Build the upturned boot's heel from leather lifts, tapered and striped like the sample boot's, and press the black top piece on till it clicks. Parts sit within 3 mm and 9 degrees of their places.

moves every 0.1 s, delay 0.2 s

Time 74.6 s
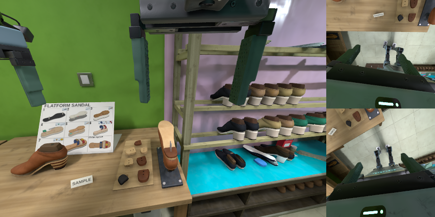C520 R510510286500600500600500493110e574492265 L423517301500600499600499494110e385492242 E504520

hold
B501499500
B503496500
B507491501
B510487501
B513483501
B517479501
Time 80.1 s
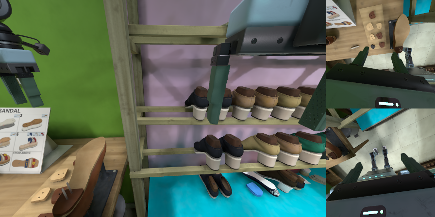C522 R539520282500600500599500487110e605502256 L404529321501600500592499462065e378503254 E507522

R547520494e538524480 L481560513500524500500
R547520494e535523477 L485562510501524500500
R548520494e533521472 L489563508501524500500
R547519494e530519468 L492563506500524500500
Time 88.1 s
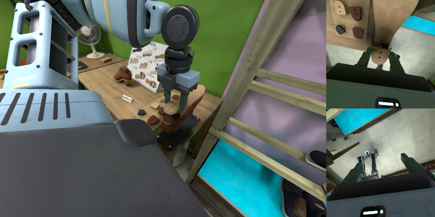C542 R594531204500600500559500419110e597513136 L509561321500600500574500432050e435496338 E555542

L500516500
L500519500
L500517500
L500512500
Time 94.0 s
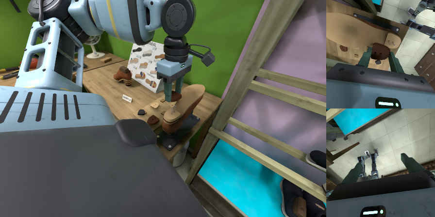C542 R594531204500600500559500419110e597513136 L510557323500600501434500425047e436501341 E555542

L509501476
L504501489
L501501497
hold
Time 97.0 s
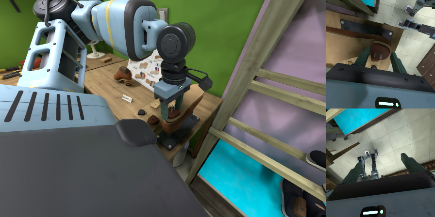C542 R594531204500600500559500419110e597513136 L507567319500600500431500428058e435505343 E555542

hold
L500492500
L500484501
L498478505500502500500
L495478512500506500500
L488485527500515500500
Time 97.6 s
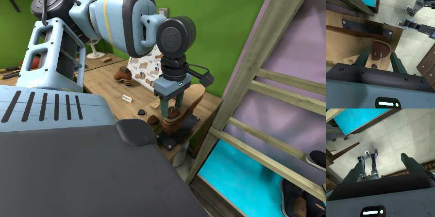C542 R594531204500600500559500419110e597513136 L507563319500600500431500428058e433504342 E555542

L482494542500525500500
L479501550500533500500
L478506551500537501500
L479513550501538501500
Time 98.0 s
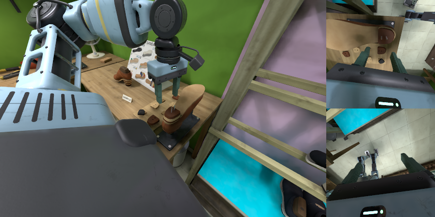C542 R594531204500600500559500419110e597513136 L501557333501600500413501450058e424514344 E555542

L480520549501539501500
L481529545501540501500
L483539540501542500500
L487546532501537500500
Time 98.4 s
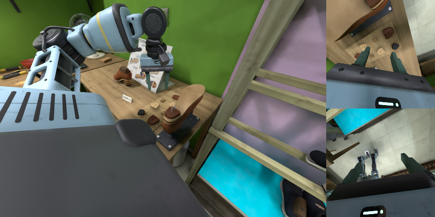C542 R594531204500600500559500419110e597513136 L490566356500600499401500514058e416528345 E555542

L492550521501529500500
L496544511501519500500
L498530505501509500500
L499515501
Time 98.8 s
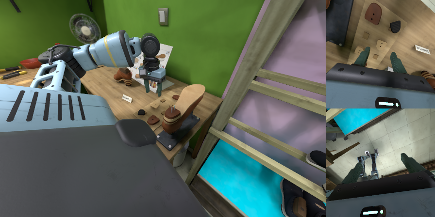C542 R594531204500600500559500419110e597513136 L486584365500600499415501553058e413537344 E555542

L500506500
L500501500500500500500
hold
hold
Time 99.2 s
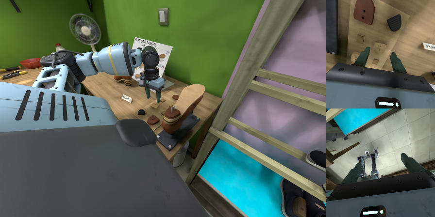C542 R594531204500600500559500419110e597513136 L486590366500600500418500557058e412538344 E555542

L501504500
L501510501
L500516501
L500520500500501500500
L500519500
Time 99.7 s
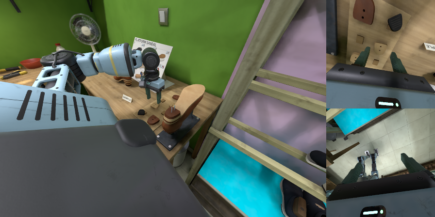C542 R594531204500600500559500419110e597513136 L486593366500600500418500557058e412539344 E555542

L500516500
L500512500
L500506500
L500503500
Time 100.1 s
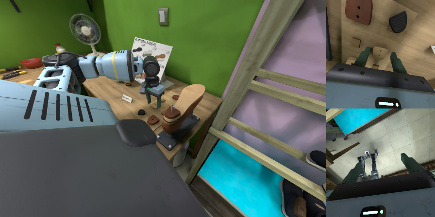C542 R594531204500600500559500419110e597513136 L486600366500600500418500558058e413539344 E555542

hold
hold
L500500500500500500473
hold
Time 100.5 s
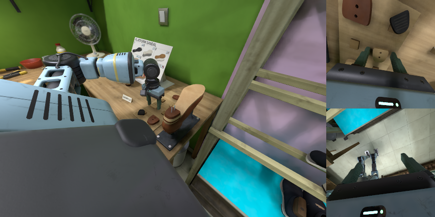C542 R594531204500600500559500419110e597513136 L486602366500600500418500558058e413539345 E555542

hold
hold
hold
hold
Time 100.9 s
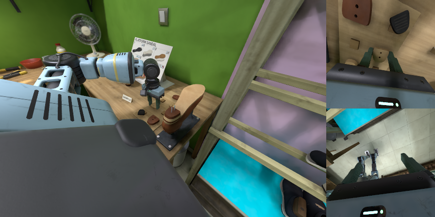C542 R594531204500600500559500419110e597513136 L486602366500600500418500558043e413539345 E555542

L500490500
L500479500500497500500
L501466498500486500500
L503458496500473500500
L504460494500463500500
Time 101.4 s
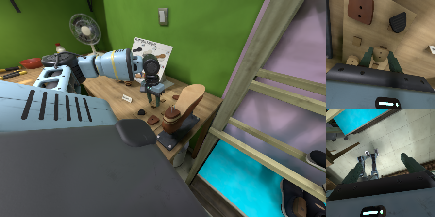C542 R594531204500600500559500419110e597513136 L486593366501600500413501550043e412539344 E555542

L506467493500457500500e505488502
L507472491500455500500e509489503
L508474489499454500500
L510475487499454500500
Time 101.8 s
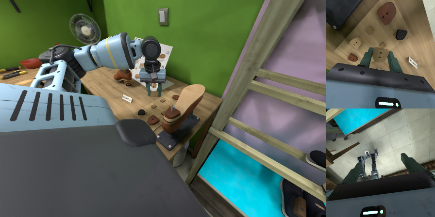C542 R594531204500600500559500419110e597513136 L489578363500600501400500491043e415534345 E555542

L512476485500454500500
L513480483500454500500
L514482482500454499500
L515484481500454499500
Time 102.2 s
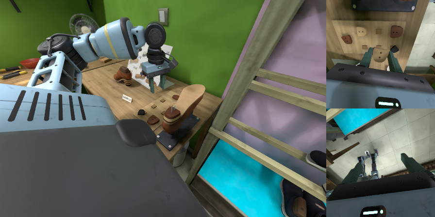C542 R594531204500600500559500419110e597512136 L494567357500600500429500429043e419525346 E555542

L515486479499454499500
L516488478499454499500e514481499
L517490478500454500500e516479498
L518492477500454500500e517478497
